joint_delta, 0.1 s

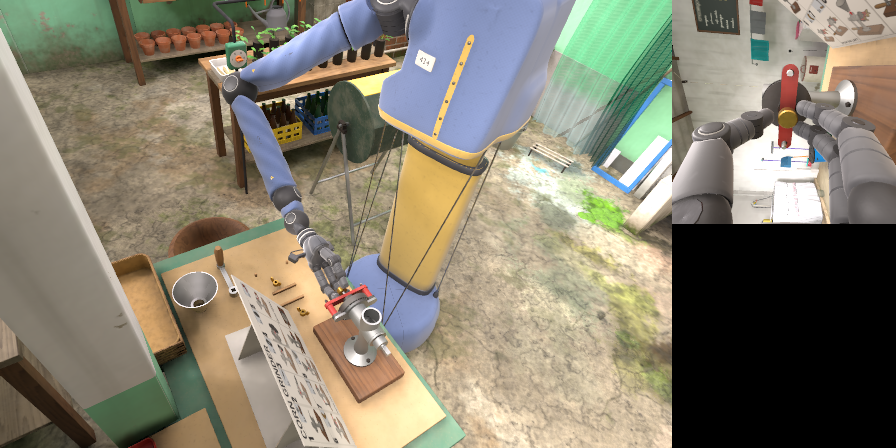R joints 50 40 -96 105 17 10 -128, 691 123 1046, 33 94 -1, 0 -1 -100, 27, tips 0 -25 176, 15 26 178, -15 23 178. Torso joints 920. Base. Camera 1257 466 1964, -57 -39 -72, -64 76 9

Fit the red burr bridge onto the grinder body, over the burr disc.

R500500500500500500500517t500492500i500507500m500509500 B500500500
